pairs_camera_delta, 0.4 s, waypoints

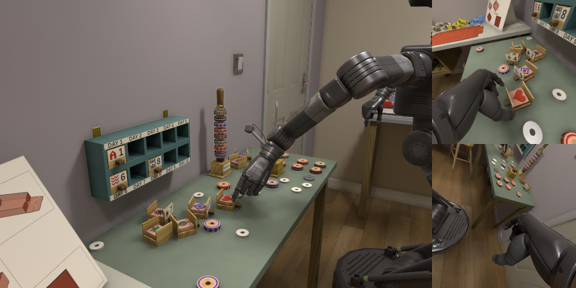R 788 -105 1591, 1 96 29, -92 13 -38, 45, tips 15 6 124, 15 88 125, 6 44 74, -10 40 66, -21 39 59. L 73 154 1011, -43 79 43, 39 -27 88, 44, tips 15 -6 125, 15 -87 126, 7 -43 74, -10 -40 66, -21 -39 60. Base. Camera 499, -1 -96 -29

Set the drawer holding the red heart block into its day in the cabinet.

R: position x=+0 y=+0 z=+0 grip=+1 thumb thumb_x=+0 thumb_y=+0 thumb_z=+0 index index_x=+0 index_y=+0 index_z=+0 middle middle_x=+0 middle_y=+0 middle_z=+0 ring ring_x=+0 ring_y=+0 ring_z=+0 little little_x=+0 little_y=+0 little_z=+0 | L: position x=-17 y=+40 z=+20 rotation rx=+0.1 ry=-0.3 rz=-0.6 grip=+1 thumb thumb_x=+0 thumb_y=+1 thumb_z=+0 index index_x=+0 index_y=-1 index_z=+0 middle middle_x=+0 middle_y=+0 middle_z=+0 ring ring_x=+0 ring_y=+0 ring_z=-1 little little_x=+1 little_y=+0 little_z=+0 | base forward=+0 left=+0 turn_left=+0.0
